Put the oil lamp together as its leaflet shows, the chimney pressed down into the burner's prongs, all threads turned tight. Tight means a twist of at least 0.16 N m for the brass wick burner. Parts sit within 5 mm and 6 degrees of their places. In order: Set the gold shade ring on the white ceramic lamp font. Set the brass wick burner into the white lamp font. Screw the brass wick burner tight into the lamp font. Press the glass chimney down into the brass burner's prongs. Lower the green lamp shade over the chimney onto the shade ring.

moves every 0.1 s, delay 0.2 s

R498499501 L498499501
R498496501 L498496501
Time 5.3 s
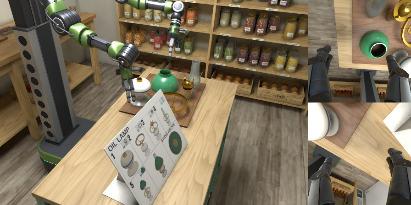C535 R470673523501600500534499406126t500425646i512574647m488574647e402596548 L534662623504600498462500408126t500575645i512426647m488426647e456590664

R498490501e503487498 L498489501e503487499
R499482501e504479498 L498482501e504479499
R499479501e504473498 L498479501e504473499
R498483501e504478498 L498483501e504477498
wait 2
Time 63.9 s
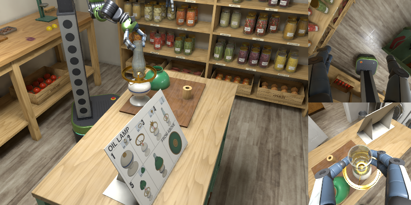C535 R483632566538567436415499448040t500472644i512529646m488530646e415616670 L538656830504600501523500403126t500575645i512426647m488426647e451582818

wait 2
R499499500t500517495i500486497m500485497
R499500501t500501500i500499500m500499500
Rt500499500i500501500m500501500
R498500502t500498500i500502500m500503500
R496495505t500497500i500503500m500503500
R492489511t500492500i500508500m500507500
R488483517t500482501i500518500m500515500
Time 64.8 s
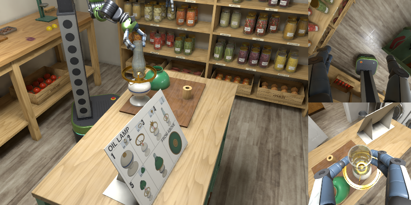C535 R483632566538567436415499448045t500470644i512531646m488533647e415616670 L538656830504600501523500403126t500575645i512426647m488426647e451582818

R486483523501500500500t500478501i500522500m500519500
R486494528503501500500i500516500
R490510532506500501500
R500529538508497502500i500502500
R511541544509493504500
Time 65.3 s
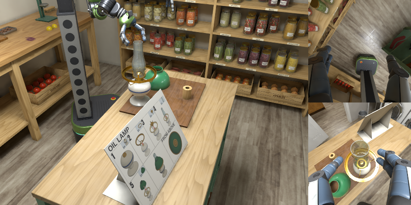C535 R479627573538568437415499448086t500449645i512552647m488551647e412617675 L538656830504600501523500403126t500575645i512426647m488426647e451582818

R521549547509490505500t500499500
R526551548509487506500
R529553548508486506500
R529554547507485506500
R529556546506485506500
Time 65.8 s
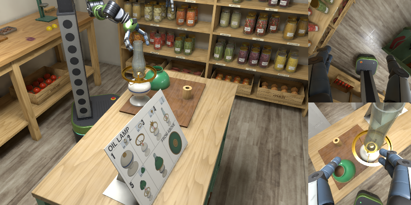C535 R484643591539577449420501440091t500445645i512554647m488553647e409617684 L538656830504600501523500403126t500575645i512426647m488426647e451582818

R528556544506485506500
R527556540506486506500
R525554535505487505500
R520546528504490504500
R514535520502492503500
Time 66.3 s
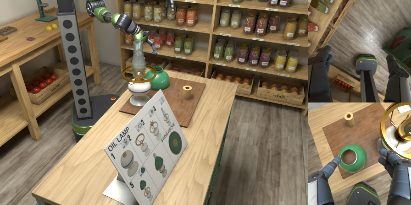C535 R496667611541584465434500425092t500445645i512554647m488553647e409617685 L538656830504600501523500403126t500575645i512426647m488426647e451582818

R507520512
R503509506501498501500
hold
hold
hold
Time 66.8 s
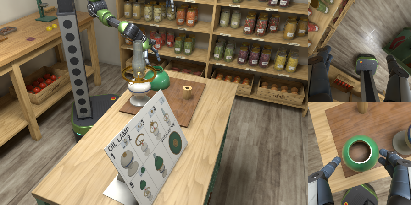C535 R503681619540587472443500418092t500445645i512554647m488553647e412617682 L538656830504600501523500403126t500575645i512426647m488426647e451583818

hold
hold
hold
R499499499
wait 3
R501504498t500501500
R503510497i500499500m500499500
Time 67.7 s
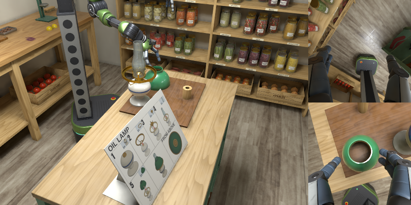C535 R503681619540588473443500418092t500445645i512554647m488553647e412617682 L538656830504600501523500403126t500575645i512426647m488426647e451582818

R506516494499499500500
R508521493
R508520493
R507516495500500500500
R504509497
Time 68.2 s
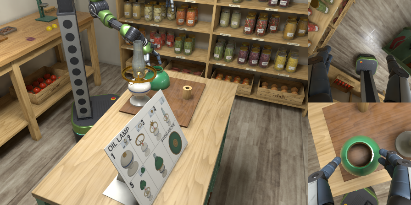C535 R505687617540587472443500418090t500446645i512554647m488553647e414617679 L538656830504600501523500403126t500575645i512426647m488426647e451582818

hold
hold
hold
Rt500505500i500496500m500496500
Rt500513500i500489500m500488500
Ri500489500
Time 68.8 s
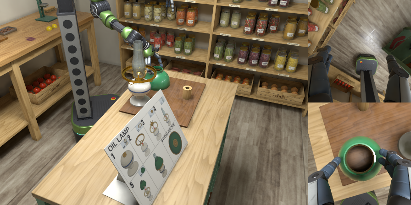C535 R507690616540587472443500418090t500446645i512554647m488553647e417616676 L538656830504600501523500403126t500575645i512426647m488426647e451583818

Rt500512500i500489500m500488500
Rt500500501i500489500m500490500
Rt500506500i500497500m500495500
Rt500514498i500494499m500491499
R499500501t500522496i500491498m500488498
